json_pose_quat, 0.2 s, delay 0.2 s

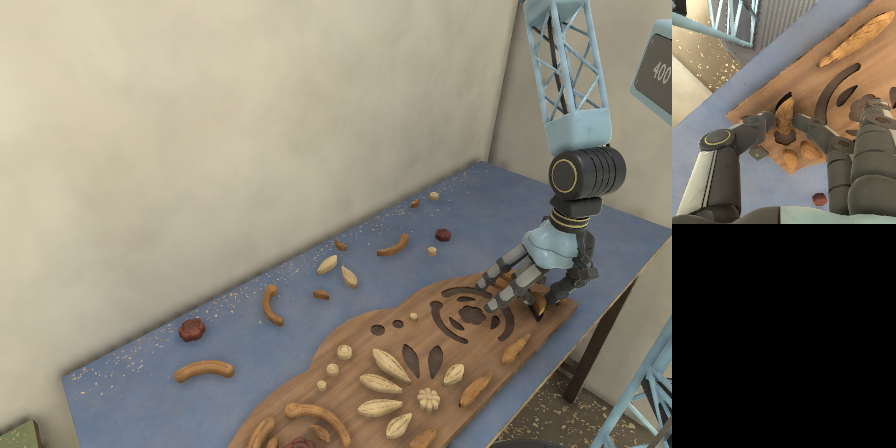R 145 -237 65, 2 1 -100, 97 22 2, 21, tips 0 -24 176, 30 111 168, 0 20 178, -30 111 168. Base. Camera 404 424 661, 20 -80 -56, -98 -21 -4
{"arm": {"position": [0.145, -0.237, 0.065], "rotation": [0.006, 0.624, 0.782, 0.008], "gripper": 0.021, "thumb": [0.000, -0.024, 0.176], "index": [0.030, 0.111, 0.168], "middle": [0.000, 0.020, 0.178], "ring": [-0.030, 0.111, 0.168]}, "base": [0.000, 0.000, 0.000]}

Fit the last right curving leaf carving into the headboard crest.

{"arm": {"position": [0.145, -0.234, 0.049], "gripper": 0.006, "thumb": [0.000, -0.020, 0.175], "index": [0.030, 0.116, 0.163], "middle": [0.000, 0.015, 0.177]}}
